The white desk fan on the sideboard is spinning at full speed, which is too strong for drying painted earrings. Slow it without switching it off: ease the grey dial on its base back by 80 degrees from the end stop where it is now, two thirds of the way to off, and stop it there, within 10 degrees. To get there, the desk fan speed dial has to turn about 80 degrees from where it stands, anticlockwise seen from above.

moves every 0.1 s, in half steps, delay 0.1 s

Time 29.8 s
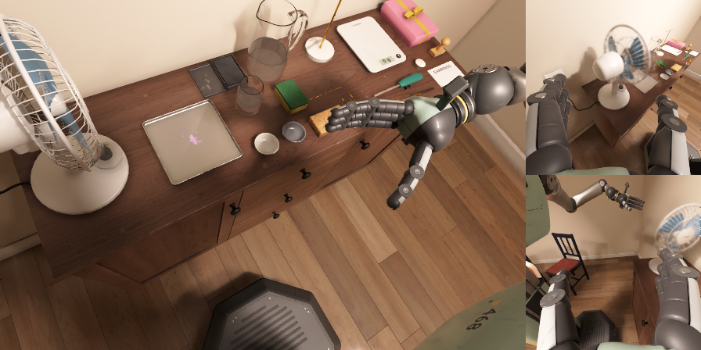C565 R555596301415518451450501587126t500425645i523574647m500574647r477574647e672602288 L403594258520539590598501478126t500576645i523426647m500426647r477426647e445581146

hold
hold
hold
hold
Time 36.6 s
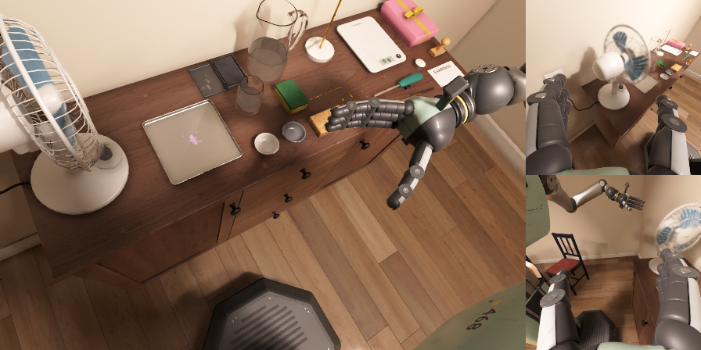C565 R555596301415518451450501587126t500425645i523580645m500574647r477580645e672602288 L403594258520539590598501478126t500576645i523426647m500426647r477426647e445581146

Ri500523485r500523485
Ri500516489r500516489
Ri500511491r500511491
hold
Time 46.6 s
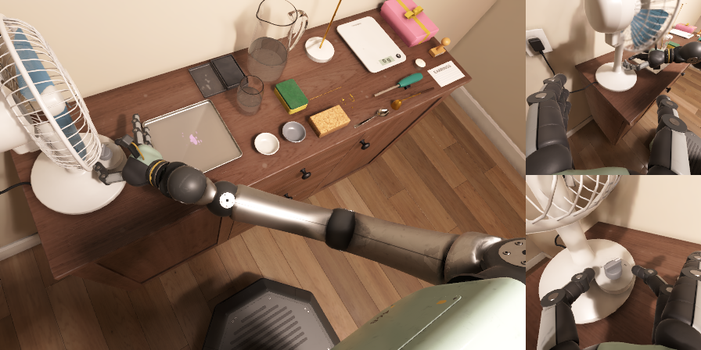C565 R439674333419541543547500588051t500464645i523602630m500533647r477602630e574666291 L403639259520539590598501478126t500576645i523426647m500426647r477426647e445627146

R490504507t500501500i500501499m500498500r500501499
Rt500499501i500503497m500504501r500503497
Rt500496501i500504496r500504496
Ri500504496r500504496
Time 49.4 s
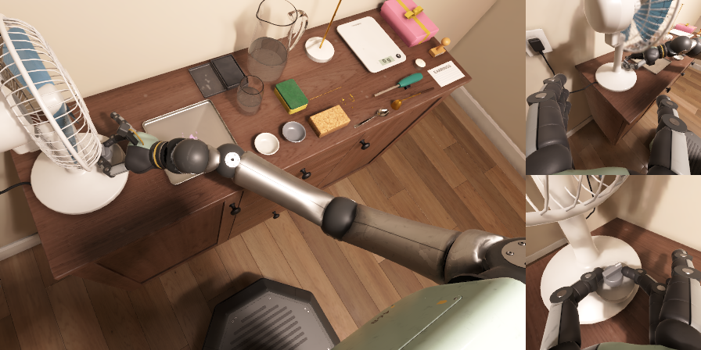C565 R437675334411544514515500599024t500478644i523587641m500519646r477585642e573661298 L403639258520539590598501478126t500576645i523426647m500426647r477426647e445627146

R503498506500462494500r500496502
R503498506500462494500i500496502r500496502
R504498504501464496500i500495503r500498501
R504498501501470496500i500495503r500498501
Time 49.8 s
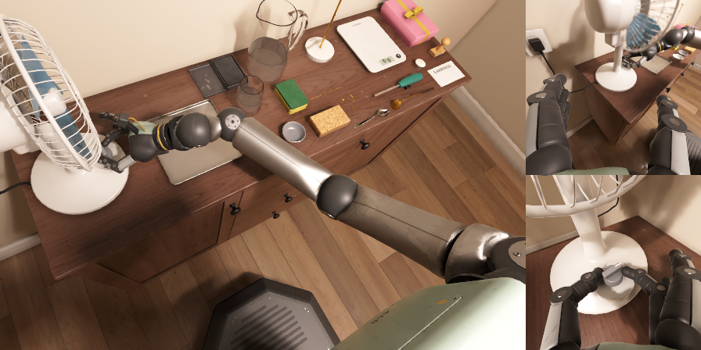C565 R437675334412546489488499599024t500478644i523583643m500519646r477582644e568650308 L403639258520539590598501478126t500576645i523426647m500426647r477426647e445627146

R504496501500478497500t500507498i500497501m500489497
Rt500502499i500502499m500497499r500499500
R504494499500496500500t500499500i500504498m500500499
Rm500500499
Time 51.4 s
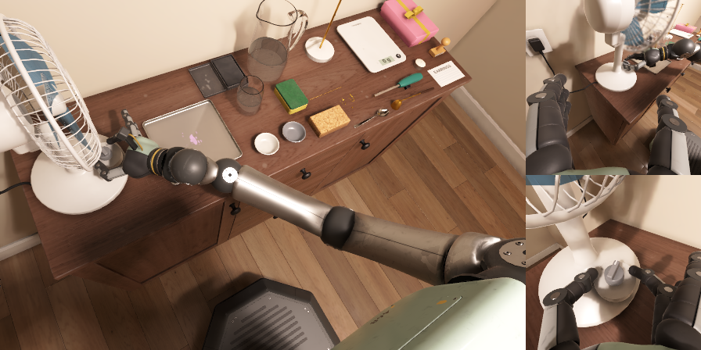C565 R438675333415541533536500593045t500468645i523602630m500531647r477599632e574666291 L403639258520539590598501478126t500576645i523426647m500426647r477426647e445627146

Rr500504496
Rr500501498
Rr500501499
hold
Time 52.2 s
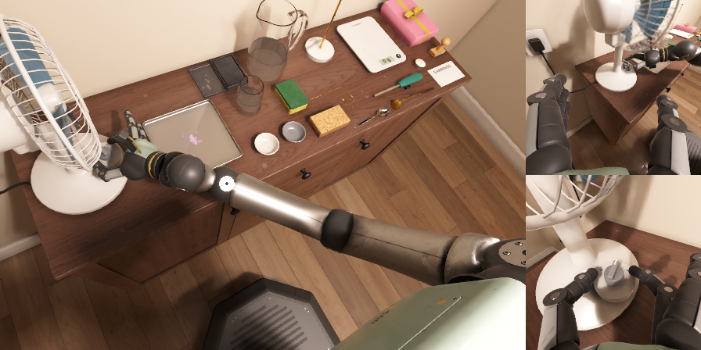C565 R438675333416541534537499593045t500468645i523602629m500531647r477603629e573666290 L403639258520539590598501478126t500576645i523426647m500426647r477426647e445627146

R501502499
R500502500t500503500m500497500
Rt500506500m500494500
Rt500509500m500491500
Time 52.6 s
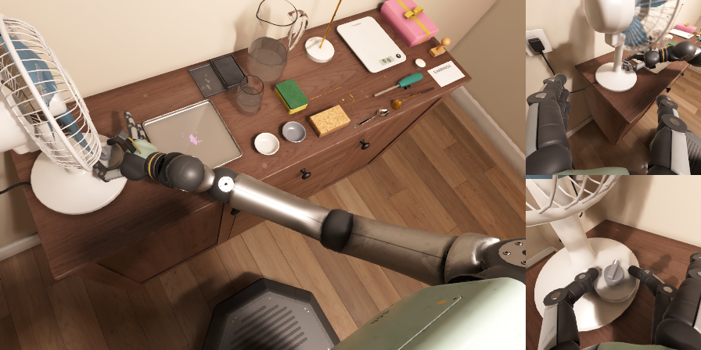C565 R437676333416541534537499593040t500470645i523602629m500528647r477603629e573666290 L403639258520539590598501478126t500576645i523426647m500426647r477426647e445627146

Rt500505500m500496500
Rt500504499i500499501m500494498r500498502
Rt500500501i500501500m500499500r500500501
Rt500503500m500496500
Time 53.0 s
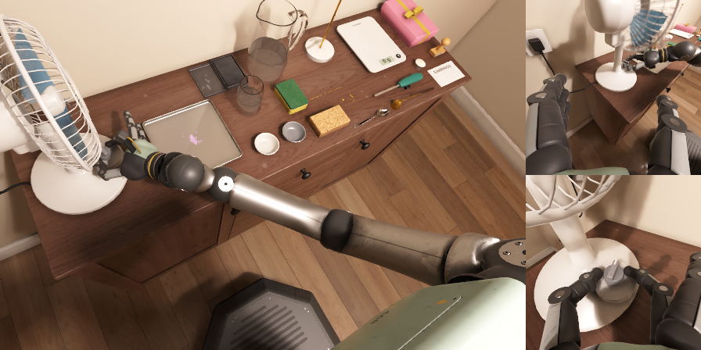C565 R437676334416541534537499593029t500476644i523603629m500522646r477602630e573666290 L403639259520539590598501478126t500576645i523426647m500426647r477426647e445627146

Rt500504501m500501501
Rt500501500i500499501m500498500
Rt500504498i500498501m500492497r500499501
Rt500504498i500495504m500491497r500495504
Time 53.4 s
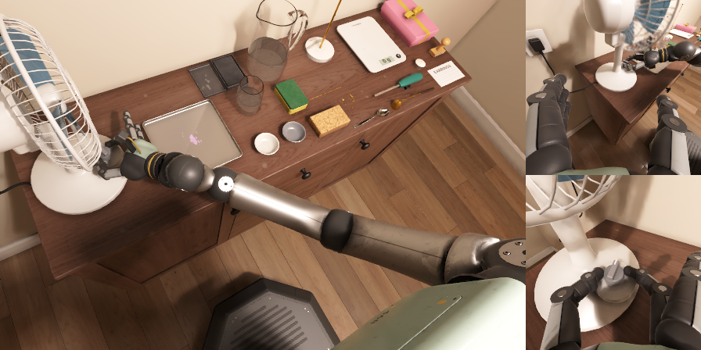C565 R437676333416541534537499593027t500477645i523601630m500522647r477601631e573666290 L403639258520539590598501478126t500576645i523426647m500426647r477426647e445627146

Rt500503499i500494505m500493498r500494505
R504498499500498500500t500505499i500494505m500492498r500494505
R504498499499490499500i500494505r500494504
R504498501499482499500i500493505r500496503
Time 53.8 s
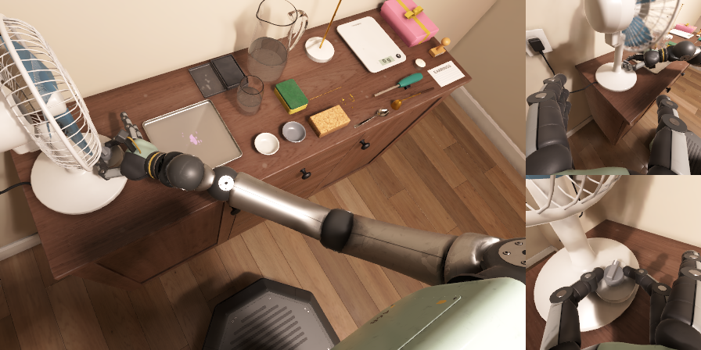C565 R437676334415542531534500594026t500478645i523595636m500521646r477594636e573666291 L403639258520539590598501478126t500576645i523426647m500426647r477426647e445627146

R503498503499474499500m500490497r500497502
R504498504499468496500t500506498i500497502r500495503
R504498504499466496500t500507498i500496502m500488497
R503498506499464496500t500508498i500496502m500487496r500495503
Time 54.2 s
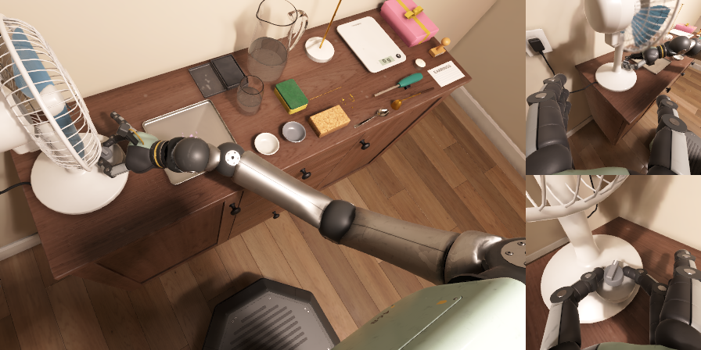C565 R437676334411544512513500599025t500478645i523589640m500520646r477588640e572662297 L403639258520539590598501478126t500576645i523426647m500426647r477426647e445627146

R503498506500464494500t500510497i500496503m500485495r500495503
R503496503500468494500i500495503r500495503
R503496503500476497500t500511496i500496502r500496502
R501498501500484500500i500500499
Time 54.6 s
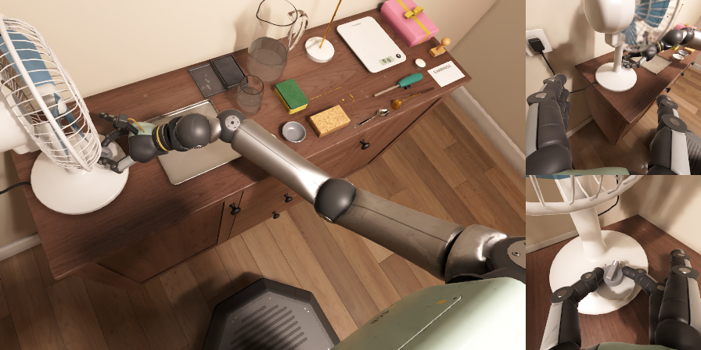C565 R437676334412547492491500600025t500477645i523583643m500520646r477583643e567652305 L403639259520539590598501478126t500576645i523426647m500426647r477426647e445627146

R503498500500492500500i500500499r500498501
Ri500497501r500498501
Ri500495503m500485495r500497501
hold
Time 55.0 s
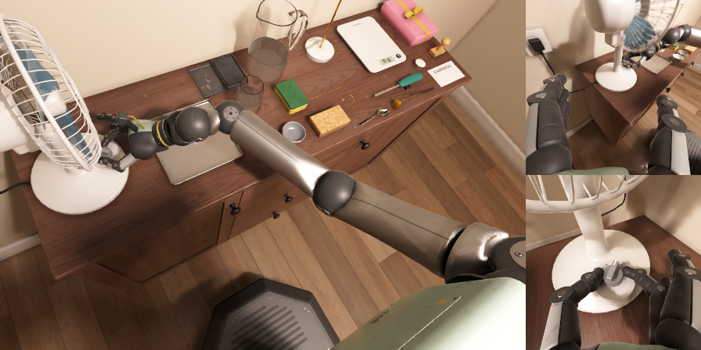C565 R437676334412547489487500599024t500478645i523581644m500520646r477580644e566651306 L403639258520539590598501478126t500576645i523426647m500426647r477426647e445627146

hold
Ri500499500r500498501
hold
hold
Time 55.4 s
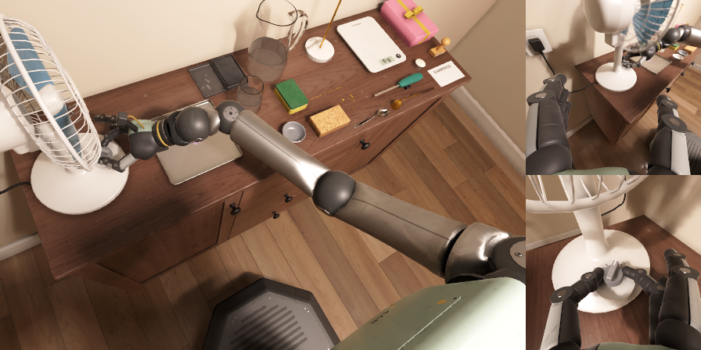C565 R437676334412547489487500599024t500478645i523578645m500520646r477578645e566651306 L403639258520539590598501478126t500576645i523426647m500426647r477426647e445627146

Ri500499500
hold
hold
hold
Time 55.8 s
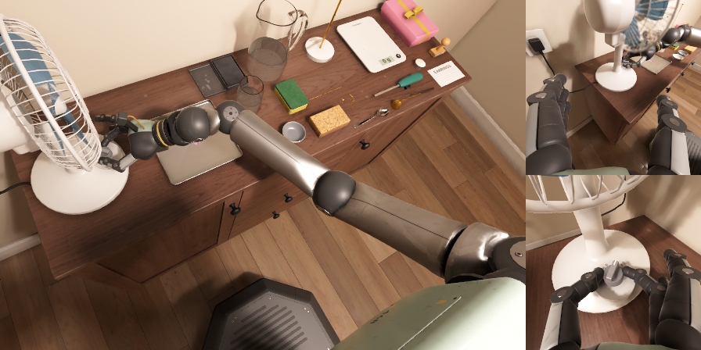C565 R437676334412547489487500599024t500478645i523577645m500520646r477577645e566651306 L403639258520539590598501478126t500576645i523426647m500426647r477426647e445627146

Rt500510497m500486495
R503496500t500505499m500493498
R503494500t500499500m500500501
Rm500501500
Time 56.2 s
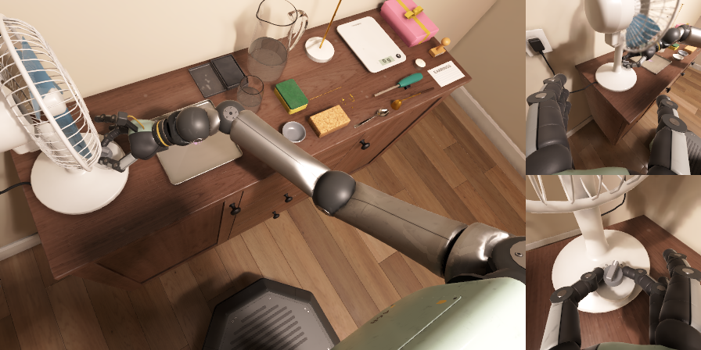C565 R437676334412547489487500599026t500477645i523577645m500520647r477577645e566650307 L403639259520539590598501478126t500576645i523426647m500426647r477426647e445627146

R506492500
R517486500t500500499m500501499
R533480502t500499500m500502500
R549472502t500495500i500503499m500506500r500503499
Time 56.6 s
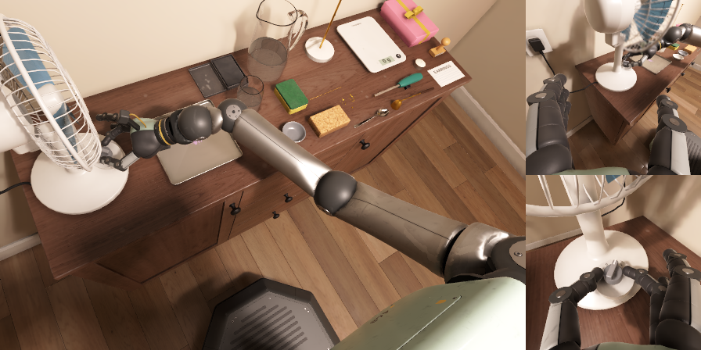C565 R440673335412547489487500599028t500476645i523577645m500522646r477577645e569652307 L403639258520539590598501478126t500576645i523426647m500426647r477426647e445627146

R561464502t500491500i500513493m500509500r500514493
R566456500500500497500t500488500i500514492m500511500r500519489
R571454498t500487500i500514492m500512500r500516489
R567456497t500488500i500512492m500512500r500510492
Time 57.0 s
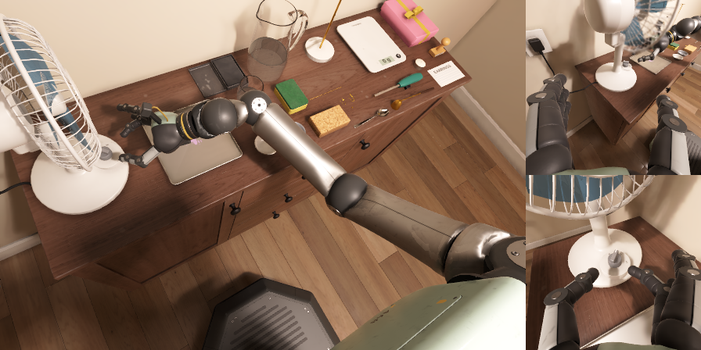C565 R454665335413548490488500599050t500466645i523591638m500533646r477594636e578657308 L403639258520539590598501478126t500576645i523426647m500426647r477426647e445627146

R561456497i500510493m500508500r500507494
R548464495i500508494r500508493
R537472495
R520484497i500502498
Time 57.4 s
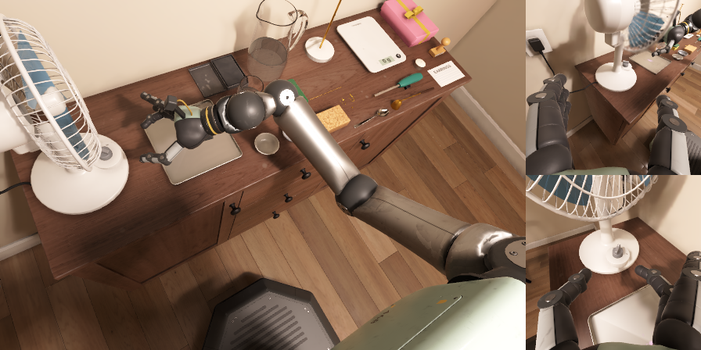C565 R465657334413548489488500599065t500458645i523601630m500540646r477599633e583658310 L403639258520539590598501478126t500576645i523426647m500426647r477426647e445627146

R507494499500498500500
Ri500502498
Ri500503497r500504496
R504498499
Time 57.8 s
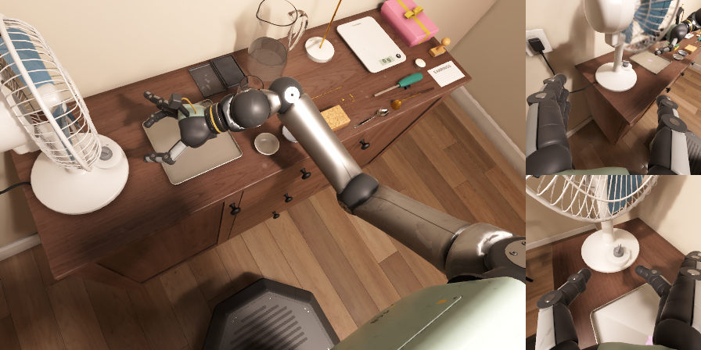C565 R465657334413548489487500599065t500457645i523600631m500540646r477600632e584658310 L403639259520539590598501478126t500576645i523426647m500426647r477426647e445627146

Rr500503497
hold
Rr500502498
hold
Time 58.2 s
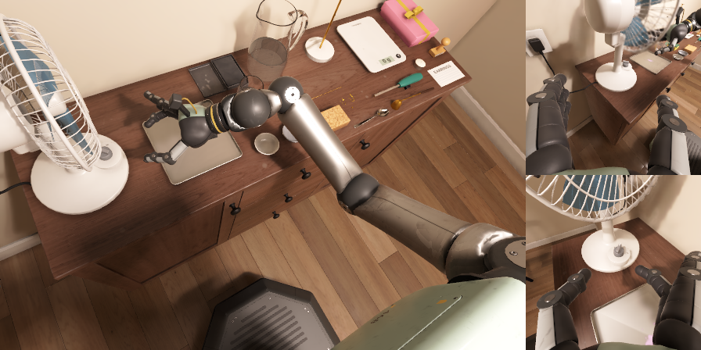C565 R465657334413548489487500599065t500457645i523600631m500540646r477599632e584658310 L403639259520539590598501478126t500576645i523426647m500426647r477426647e445627146

hold
hold
Rr500503498
hold
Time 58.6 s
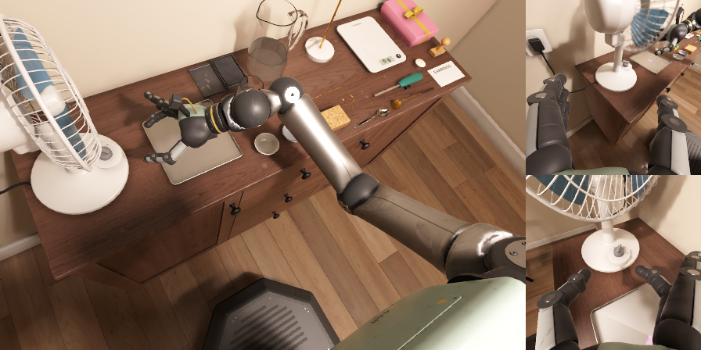C565 R465657334413548489487500599065t500457645i523600631m500540646r477599633e584658310 L403639258520539590598501478126t500576645i523426647m500426647r477426647e445627146

Rr500504496
hold
hold
hold
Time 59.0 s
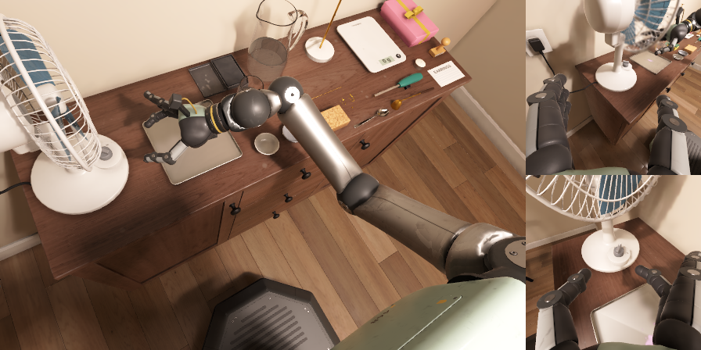C565 R465657334413548489487500599065t500457645i523600631m500540646r477602629e584658310 L403639258520539590598501478126t500576645i523426647m500426647r477426647e445627146

hold
hold
hold
hold
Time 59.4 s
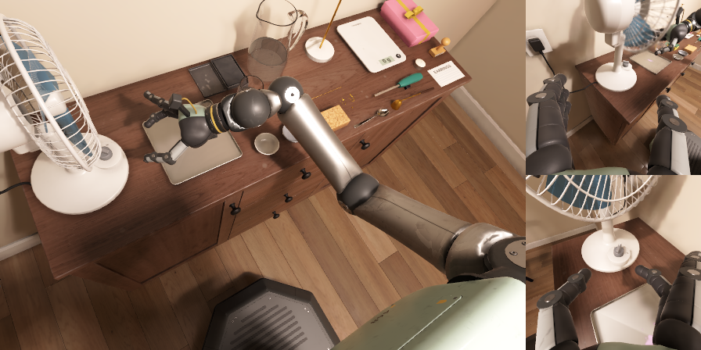C565 R465657334413548489487500599065t500457645i523600631m500540646r477602629e584658310 L403639258520539590598501478126t500576645i523426647m500426647r477426647e445627146

hold
hold
hold
hold
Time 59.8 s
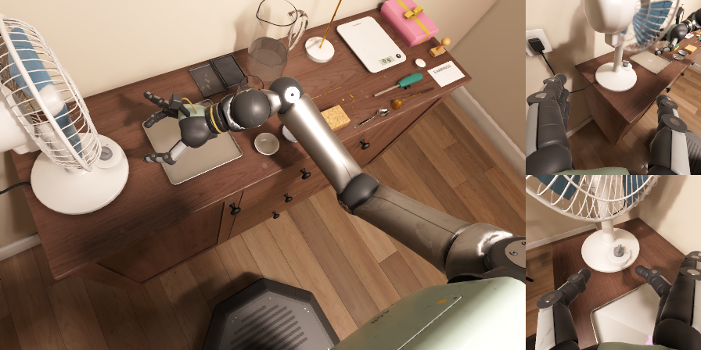C565 R465657334413548489487500599065t500457645i523600631m500540646r477602629e584658310 L403639258520539590598501478126t500576645i523426647m500426647r477426647e445627146

hold
hold
hold
hold
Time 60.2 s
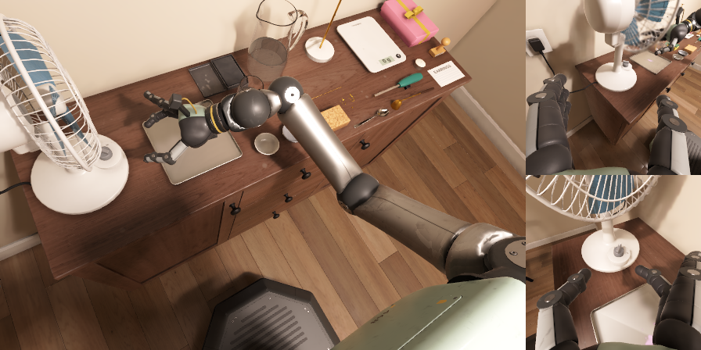C565 R465657334413548489487500599065t500457645i523600631m500540646r477602629e584658310 L403639258520539590598501478126t500576645i523426647m500426647r477426647e445627146

hold
hold
hold
hold
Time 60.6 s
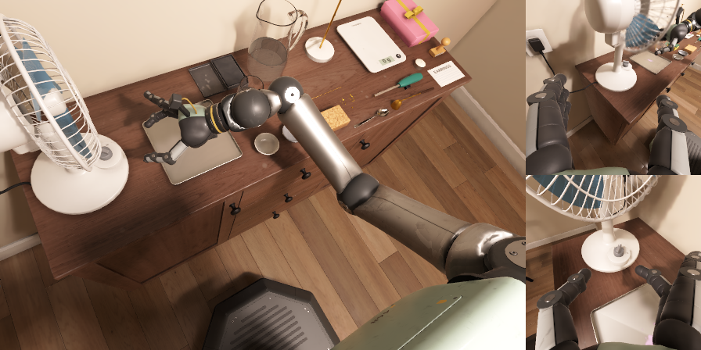C565 R465657334413548489487500599065t500457645i523600631m500540646r477602629e584658310 L403639258520539590598501478126t500576645i523426647m500426647r477426647e445627146

hold
hold
hold
hold
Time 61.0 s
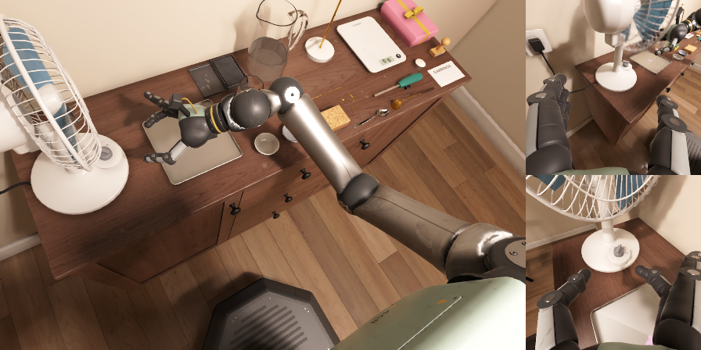C565 R465657334413548489487500599065t500457645i523600631m500540646r477602629e584658310 L403639258520539590598501478126t500576645i523426647m500426647r477426647e445627146

hold
hold
hold
hold
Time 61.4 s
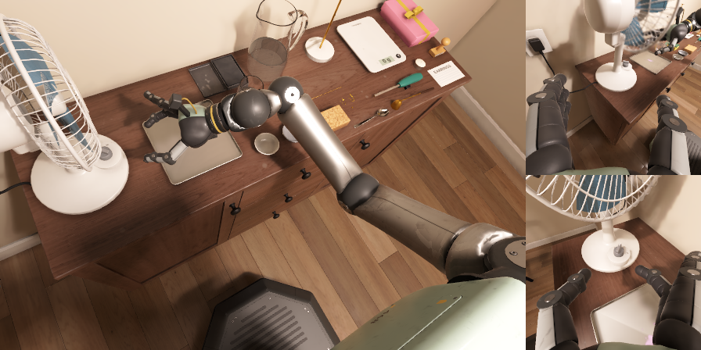C565 R465657334413548489487500599065t500457645i523600631m500540646r477602629e584658310 L403639258520539590598501478126t500576645i523426647m500426647r477426647e445627146

hold
hold
hold
hold
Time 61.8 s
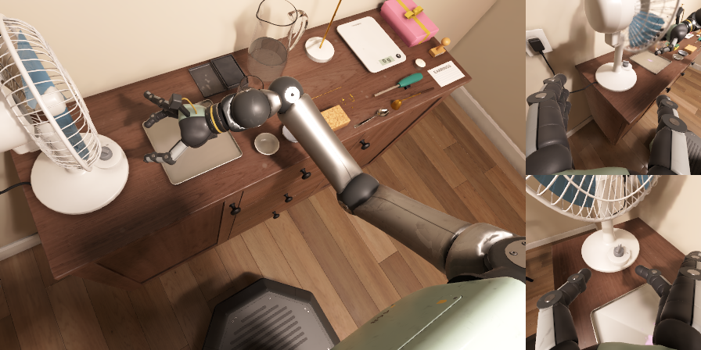C565 R465657334413548489487500599065t500457645i523600631m500540646r477602629e584658310 L403639258520539590598501478126t500576645i523426647m500426647r477426647e445627146

hold
hold
hold
hold
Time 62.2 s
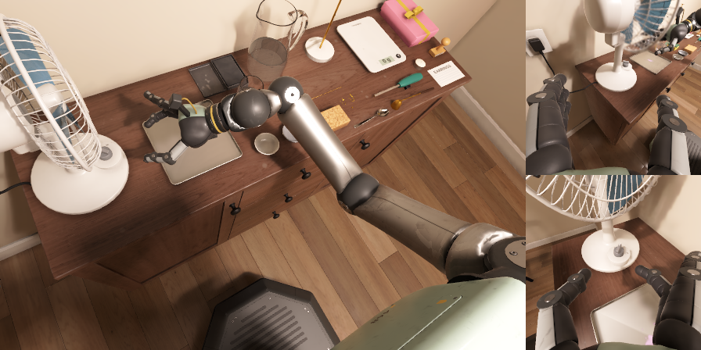C565 R465657334413548489487500599065t500457645i523600631m500540646r477602629e584658310 L403639258520539590598501478126t500576645i523426647m500426647r477426647e445627146

hold
hold
hold
hold
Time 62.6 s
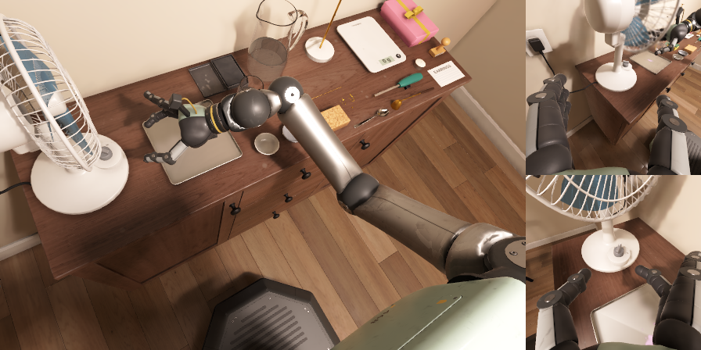C565 R465657334413548489487500599065t500457645i523600631m500540646r477602629e584658310 L403639258520539590598501478126t500576645i523426647m500426647r477426647e445627146

hold
hold
hold
hold
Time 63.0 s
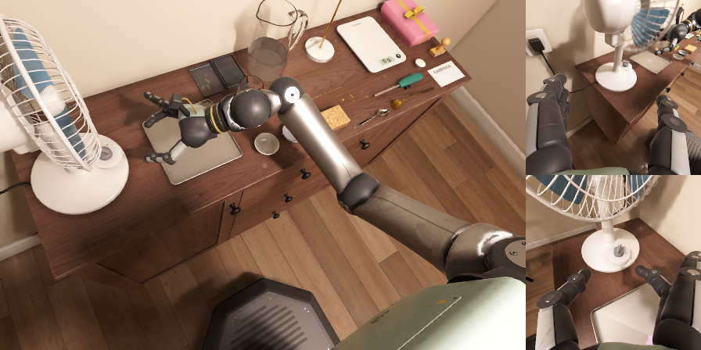C565 R465657334413548489487500599065t500457645i523600631m500540646r477602629e584658310 L403639258520539590598501478126t500576645i523426647m500426647r477426647e445627146

hold
hold
hold
hold
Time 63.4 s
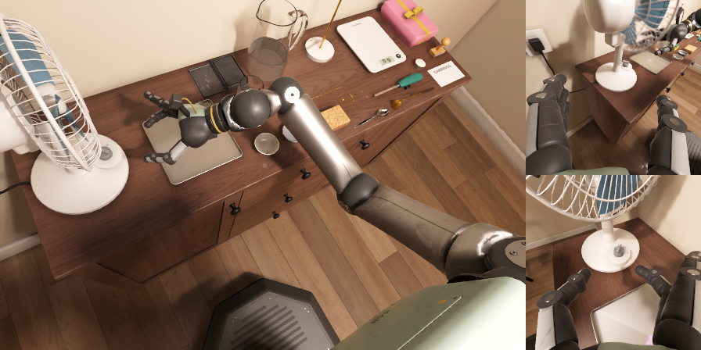C565 R465657334413548489487500599065t500457645i523600631m500540646r477602629e584658310 L403639258520539590598501478126t500576645i523426647m500426647r477426647e445627146

hold
hold
hold
hold
